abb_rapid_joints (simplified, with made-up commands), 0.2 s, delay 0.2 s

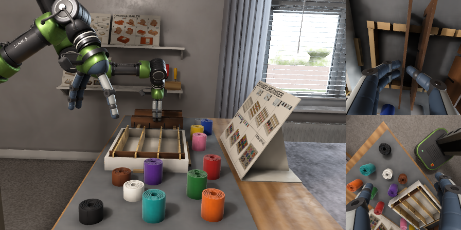R joints -3 -10 134 -24 -91 -149, 416 -246 243, 0 0 -100, -82 58 0, 126, tips 0 -75 146, 12 74 147, -12 74 147. L joints 10 15 76 -37 -84 -98, 551 364 66, 0 -5 -100, 0 100 -5, 11, tips 0 15 145, 12 -13 146, -12 -13 146. Torso joints 738. Base. Camera 607 -985 415, 1 97 -24, 100 0 4
T_ROB_R: MoveAbsJ [-3.2,-9.9,134.5,-23.5,-91.0,-149.3], v10, fine, tool0;
T_ROB_R: g_MoveTo 126.1;
T_ROB_R: Set_thumb [0.0,-74.9,145.6];
T_ROB_R: Set_index [11.5,73.7,146.7];
T_ROB_R: Set_middle [-11.5,73.7,146.7];
T_ROB_L: MoveAbsJ [10.0,15.0,75.7,-36.9,-84.3,-98.2], v10, fine, tool0;
T_ROB_L: g_MoveTo 10.6;
T_ROB_L: Set_thumb [0.0,14.5,145.4];
T_ROB_L: Set_index [11.5,-13.3,146.4];
T_ROB_L: Set_middle [-11.5,-13.2,146.5];
Set_torso [737.7];
Set_base [0.0,0.0,0.0];

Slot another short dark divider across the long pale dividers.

T_ROB_R: Set_index [11.5,73.6,146.8];
T_ROB_R: Set_middle [-11.5,73.6,146.8];
T_ROB_L: g_MoveTo 0.1;
T_ROB_L: Set_thumb [0.0,8.6,145.0];
T_ROB_L: Set_index [11.5,-5.4,146.5];
T_ROB_L: Set_middle [-11.5,-7.1,146.7];
Set_base [0.1,0.0,0.0];
